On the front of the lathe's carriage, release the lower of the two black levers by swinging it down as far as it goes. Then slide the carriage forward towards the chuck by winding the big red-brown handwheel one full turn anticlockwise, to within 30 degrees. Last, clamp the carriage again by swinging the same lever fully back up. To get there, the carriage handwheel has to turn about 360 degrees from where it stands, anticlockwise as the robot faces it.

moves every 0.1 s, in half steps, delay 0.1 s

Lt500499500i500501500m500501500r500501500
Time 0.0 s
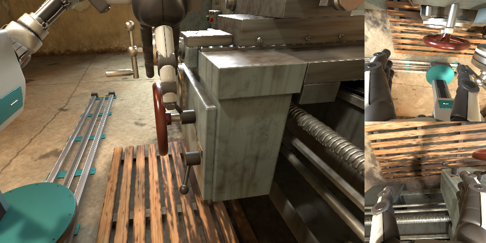C529 R492529338500600500486500599126t500425645i523574647m500574647r477574647e427488289 L473521483500600500514500401126t500576645i523426647m500426647r477426647e398483511

R498510502504498497500t500506500i500494500m500494500r500494500 L496514503495500497500t500495500i500505500m500505500r500505500
R499526504507494493500t500511500i500489500m500489500r500489500 L487534504490500492500
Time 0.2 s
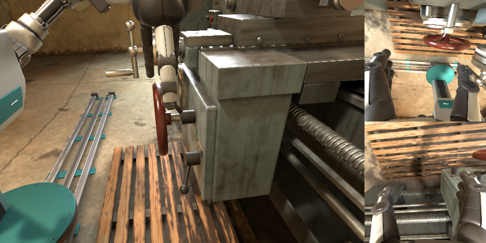C529 R492530338501600501486499599126t500426645i523572647m500572647r477572647e427489288 L473522483501600499514499401126t500574645i523428647m500428647r477428647e397484513

R497542505512488488500t500511500i500489500m500489500r500489500 L477558506483500485500t500495500i500505500m500505500r500505500
R497554507517484483500t500509499i500490499m500490499r500490499 L469580506474500482500t500496500i500504500m500504500r500504500
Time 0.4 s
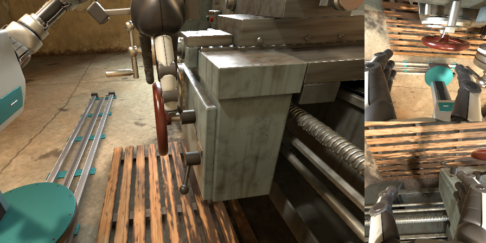C529 R492535339505600505481496598112t500434646i523564647m500564647r477564647e425491284 L471528483506600493514492401122t500571645i523431647m500431647r477431647e393487520

R495560507521484480500t500506499i500496499m500496499r500496499 L462590501469500483500t500498500i500499500m500499500r500499500
R495562507521484480500t500501500i500501500m500501500r500501500 L459592495467500484500t500494502i500503501m500503501r500503501e434572585
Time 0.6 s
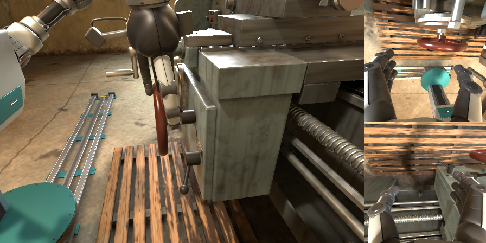C529 R492542340512598513475490596103t500438645i523559647m500559647r477559647e423496277 L467538483513598482513480403118t500569645i523433647m500433647r477433647e386495531

R495560507521482480500t500503502i500497501m500497501r500497501 L457592487467500484500t500499500i500501500m500501500r500501500e434576575
R497560507520482478500t500498500i500498500m500498500r500498500 L456592481465500486500t500496501i500503500m500503500r500503500e437582566
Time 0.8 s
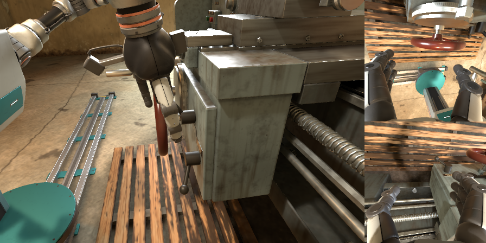C529 R491548341519596521467486593105t500438646i523560647m500560647r477560647e421502271 L462548482519594471511468406115t500567646i523434647m500434647r477434647e379503539

R499560506520482478500t500502500i500499500m500499500r500499500 L456594480465500488500t500488502i500506501m500506501r500506501
R497558505519482480500t500511500i500495500m500495500r500495500 L457592475465500488500t500501499i500500499m500500499r500500499
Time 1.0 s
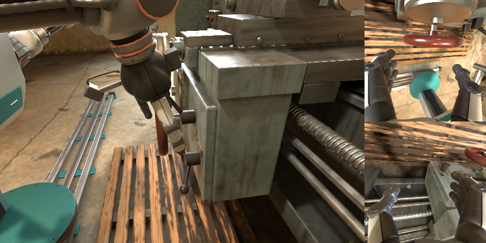C529 R491555342525592530460482590102t500438646i523558647m500558647r477558647e419507265 L458558479524588459509456411111t500564646i523436647m500436647r477436647e372512545

R497558505519482480500t500502499i500501500m500501500r500501500 L458592471465500488500t500497500i500502500m500502500r500502500
R497558505518482478500t500505500i500497500m500497500r500497500 L458592469467498488500t500506498i500497499m500497499r500497499
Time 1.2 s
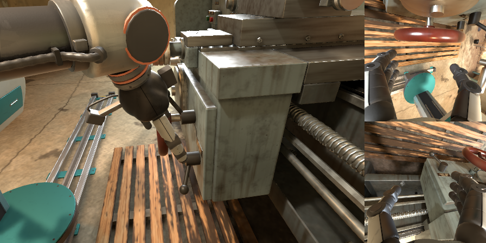C529 R491561343529588538452479585095t500443646i523556647m500556647r477556647e416514261 L453568475528581448507444417109t500563646i523437647m500437647r477437647e366521549

R499560504518482478500t500497499i500502500m500502500r500502500 L459592465469498485500
R497560507518482476500 L461592462472496481500
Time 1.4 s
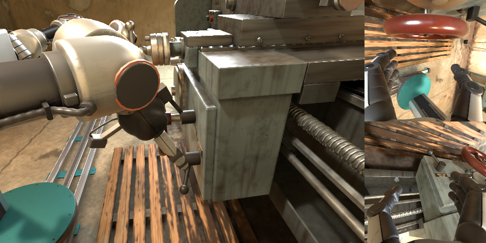C529 R491568343533582546444478580095t500443646i523556647m500556647r477556647e414520257 L449578471532573440504435424112t500565646i523435647m500435647r477435647e360529552

R497560507516484477500 L465592464477494476500
R495560507516484477500 L469588463483492473500
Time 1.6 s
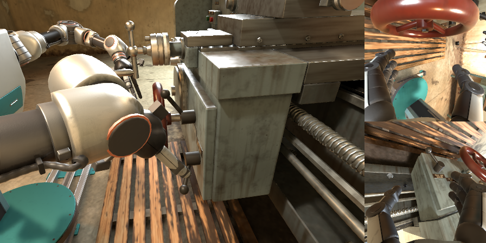C529 R491574344537576553438479575099t500441645i523558647m500558647r477558647e411525254 L445587467540564434500429430114t500566645i523435647m500435647r477435647e356536553

R496560509516484475500 L476580468488490470500
R496562509513484473500 L485568474496488466500
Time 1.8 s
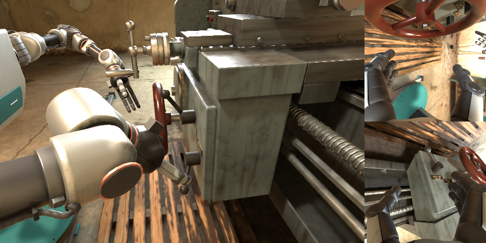C529 R490581346541569560431481570099t500441645i523558647m500558647r477558647e409531252 L443596463549556433494426433114t500567645i523435647m500435647r477435647e353540553

R494562511511486472500 L491558483502486467500
R492564514511490470500 L496548489506484468500
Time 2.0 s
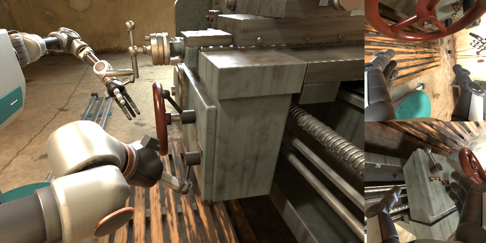C529 R490587347544562565425485565099t500441645i523558647m500558647r477558647e407536250 L442602461559550436488427432114t500567645i523435647m500435647r477435647e353544553

R491564516508492468500 L501540492508484468500e516524497
R489564516506496466500 L505534495511484470500e521530494
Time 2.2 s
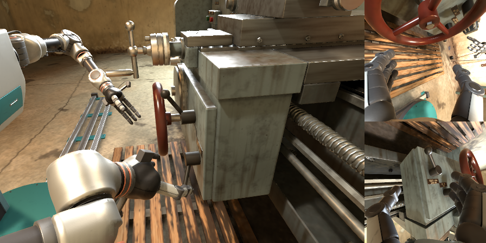C529 R489594349549554568422493562099t500441645i523558647m500558647r477558647e406541250 L443606460568544442483431429114t500567645i523435647m500435647r477435647e354547553

R485564519502500467500 L508528499513484471500e521532494
R484562521500504467500 L508524501515484471500e529532491
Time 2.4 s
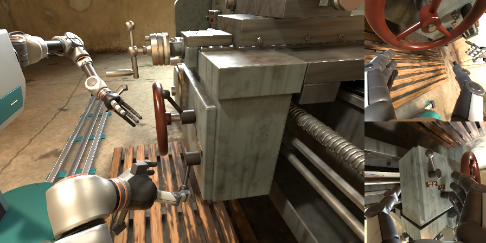C529 R487601351555547569422502562099t500441645i523558647m500558647r477558647e405547250 L444609460576539448480437425114t500567645i523435647m500435647r477435647e357550552

R482558526498508468500e512538512 L511524502515484471500e535532490
R482552526496510468500e526524518 L513520504515482473500
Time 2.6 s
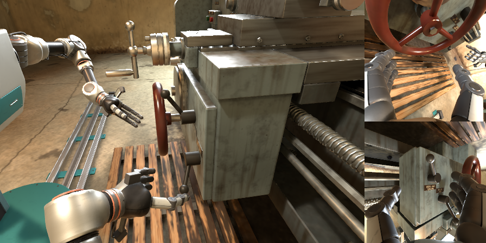C529 R486607354562540567424512564099t500441645i523558647m500558647r477558647e407551251 L445612461583533455478444420114t500567645i523435647m500435647r477435647e360554551

R482548526495514470500e533524523 L513518504517482472500
R480546526493516473500e536534530 L513516506517484472500e527546483
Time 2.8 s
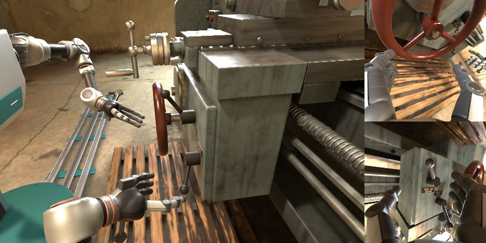C529 R484612356570534563429522567100t500441645i523558647m500558647r477558647e410554254 L446613461589526462478452415114t500567645i523435647m500435647r477435647e365557549

R480544524491520473500 L514514508518484474500e521548482
R480540526491522475500 L514514508516482475500
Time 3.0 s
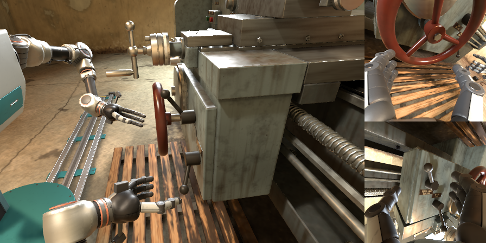C529 R482617359577528557437531571100t500441645i523558647m500558647r477558647e414558257 L448615462593520469479460411114t500567645i523435647m500435647r477435647e367563548

R482534524492520479500 L514512508514484477500
R487524517493514485500 L511508506511488484500
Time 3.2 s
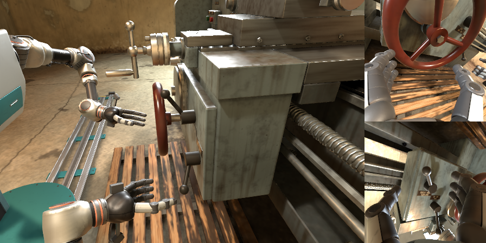C529 R480620361583523550445538574100t500441645i523558647m500558647r477558647e418564262 L450616463596513476481467408114t500567645i523435647m500435647r477435647e370567545

R492514510496510491500 L507504503508492488500
L502502502
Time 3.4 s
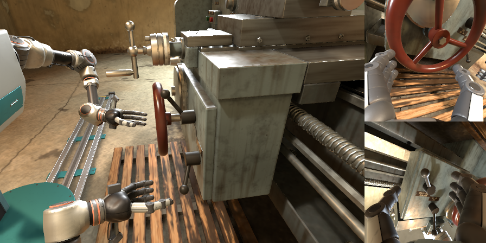C529 R479622362586521546449541576100t500441645i523558647m500558647r477558647e419567264 L451616464597509479483471406114t500567645i523435647m500435647r477435647e372569544

L500502500500500500500
hold
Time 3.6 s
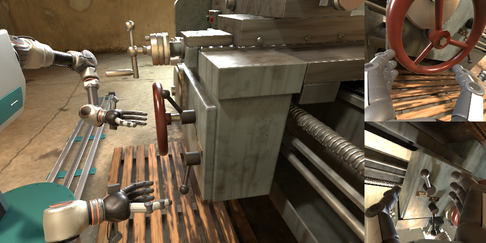C529 R479622362586521546450542576100t500441645i523558647m500558647r477558647e419568264 L451616464597509479483471406114t500567645i523435647m500435647r477435647e372569544

Rt500502500 Lt500499500i500501500m500501500r500501500
R507502505496498499500t500508500i500495500m500495500r500495500 L501500508500496500500t500493500i500506500m500506500r500506500
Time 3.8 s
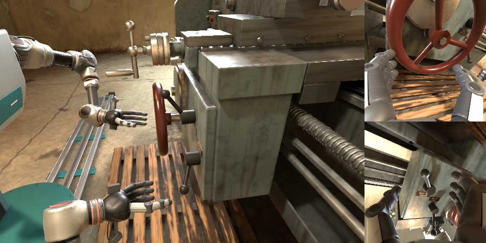C529 R479622362586521546450541576099t500441645i523558647m500558647r477558647e419568264 L451616464597509479483471406114t500566645i523435647m500435647r477435647e372569544

R518504509491498496500t500513500i500489500m500489500r500489500 L503500518500490498500t500487500i500512500m500512500r500512500
R533508514486496492500t500511500i500489500m500489500r500489500 L507500529499484496500t500489500i500512500m500512500r500512500
